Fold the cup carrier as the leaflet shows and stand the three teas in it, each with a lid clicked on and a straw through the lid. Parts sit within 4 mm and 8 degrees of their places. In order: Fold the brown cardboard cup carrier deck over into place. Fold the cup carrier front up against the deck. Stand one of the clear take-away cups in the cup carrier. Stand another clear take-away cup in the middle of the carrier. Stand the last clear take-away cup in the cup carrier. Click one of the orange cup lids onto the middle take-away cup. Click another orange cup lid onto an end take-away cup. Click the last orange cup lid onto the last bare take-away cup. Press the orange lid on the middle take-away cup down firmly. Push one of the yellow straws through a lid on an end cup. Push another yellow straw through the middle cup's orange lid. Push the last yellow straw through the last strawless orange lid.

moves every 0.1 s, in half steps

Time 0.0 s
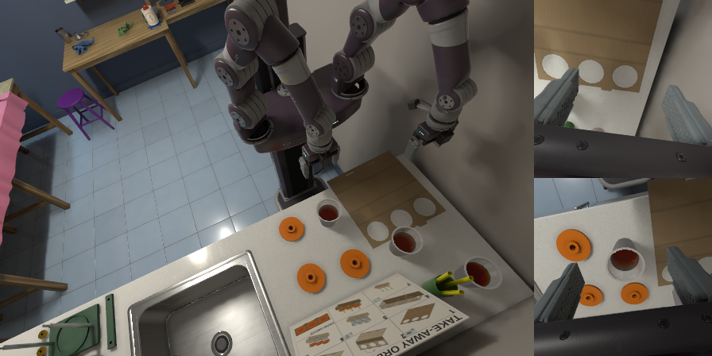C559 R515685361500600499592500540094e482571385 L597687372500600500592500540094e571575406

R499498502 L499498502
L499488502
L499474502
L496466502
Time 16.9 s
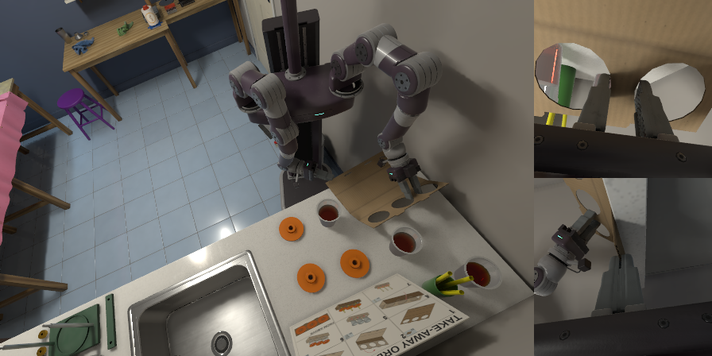C559 R532752388590500456500600500001e486684407 L599731353537561430589500547030e579627391

L479482530469504487500
L484490521481504491500
L488498511494504498520
hold
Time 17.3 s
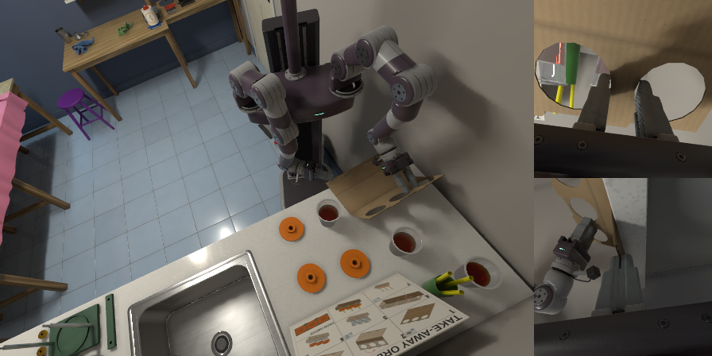C559 R533752388590500455500600500001e486684407 L597728357541546421589500546039e579634391

hold
L497498500
hold
hold
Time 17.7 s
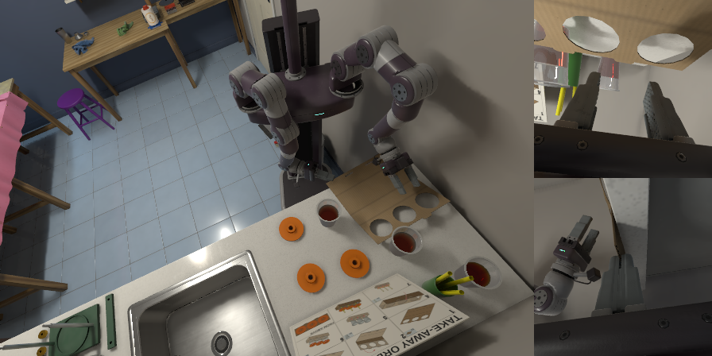C559 R533752388589500455500600500001e486684407 L597729357540547421589500545050e579634391

hold
L502510491521500510500
L509520481541500520500
L510520477554500526500
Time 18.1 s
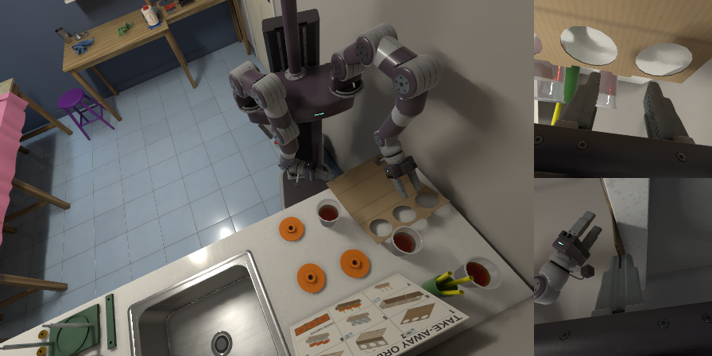C559 R533752388589500455500600500001e486684407 L598732354535564431589500545050e579628392

L510520479559500530500
L509518481560500528500
L509516481560500528500
L507516480562500530500
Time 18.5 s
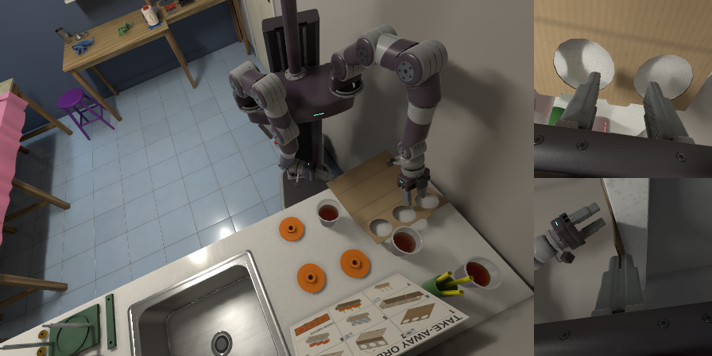C559 R533752388589500455500600500001e486684407 L601736349518592465589500545050e579618392

L507514482562498530500
L507514482560500528500
L505516485556500527500
L502528494541500520500
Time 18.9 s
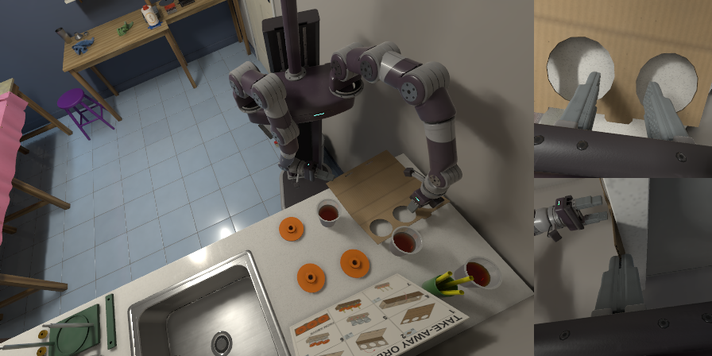C559 R533752388589500455500600500001e486684407 L603740345498600504589500545050e582629385

L497544503522500511500
L495552509507500504500
L494548510502500501460
L493530508500500500460
